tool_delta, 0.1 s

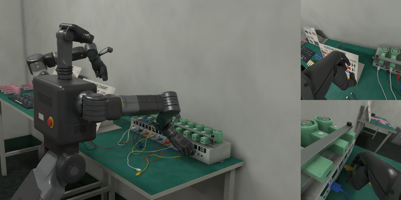R 206 753 1839, 33 91 25, 68 -4 -73, 4, tips 18 33 106, 18 60 108, 7 45 65, -10 42 58, -21 41 53. L -253 455 2231, 27 96 -11, -5 -10 -99, 13, tips 17 -27 107, 17 -67 108, 7 -43 74, -10 -40 66, -22 -40 59. Base. Camera 776, 0 25 97, 100 -1 0

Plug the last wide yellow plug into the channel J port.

R501500501502500500497t500502499i501496498m500500500r500500500l500500500 L500500500500500500501t500500500i500500500m500500500r500500500l500500500 B500500500
